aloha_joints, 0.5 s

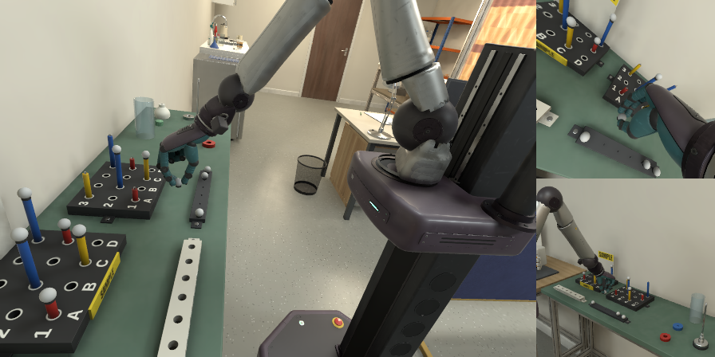R joints 25 35 13 114 -34 -5 18, 544 -83 937, 0 0 -100, 100 -1 0, 9, tips 15 33 124, 24 57 126, 6 58 125, -10 41 58, -21 41 52. Torso joints 740. Base. Camera 455 516 1283, -17 -87 -47, -98 11 15
[0.441, 0.615, 0.221, 1.987, -0.591, -0.085, 0.311, 0.10, 0.015, 0.033, 0.124, 0.024, 0.057, 0.126, 0.006, 0.058, 0.125, -0.010, 0.041, 0.058, -0.021, 0.041, 0.052, 0.740, 0.000, 0.000, 0.000]

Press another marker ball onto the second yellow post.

[0.491, 0.792, 0.441, 1.534, -0.603, 0.267, 0.272, 0.00, 0.016, 0.047, 0.120, 0.022, 0.049, 0.123, 0.006, 0.051, 0.122, -0.011, 0.042, 0.056, -0.021, 0.041, 0.051, 0.740, 0.000, 0.000, 0.000]
